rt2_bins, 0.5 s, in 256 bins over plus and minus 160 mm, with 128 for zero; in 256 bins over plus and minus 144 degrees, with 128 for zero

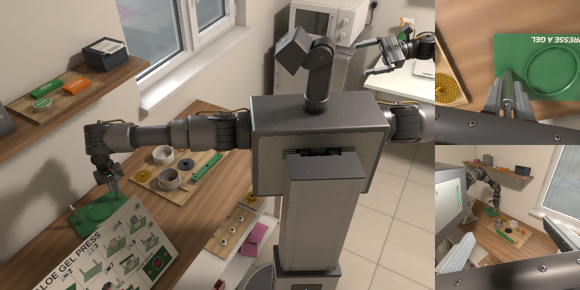R 374 -235 556, -4 99 -15, 92 10 38, 110. L 224 754 80, 0 0 -100, -50 87 0, 17. Base. Camera -723 217 1156, 74 6 -66, 2 -100 -7

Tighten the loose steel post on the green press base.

0 128 128 128 128 128 128 0 128 129 128 128 128 71 254 128 128 128
